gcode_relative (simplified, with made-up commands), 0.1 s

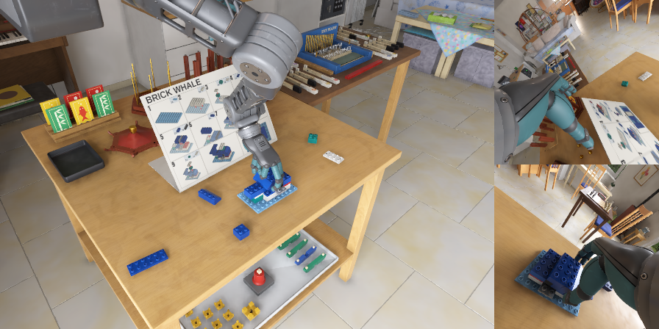R 339 -368 68, -3 1 -100, 2 -100 -1, 74, tips 15 1 124, 23 91 125, 5 90 124, -10 43 57. L 457 -51 379, 0 0 -100, -100 0 0, 96, tips 15 12 123, 21 -106 124, 4 -106 125, -13 -107 122. Base. Camera -215 -931 747, 51 59 -62, 76 -65 0

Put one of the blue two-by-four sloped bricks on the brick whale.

T1 G91 G1 X0.0 Y0.5 Z3.6 A0.0 B0.0 C0.0 S82.4
T1 M100 (thumb) -0.1 2.2 1.2
T1 M100 (middle) 1.0 -0.3 0.6
T1 M100 (ring) 0.0 -0.6 1.2
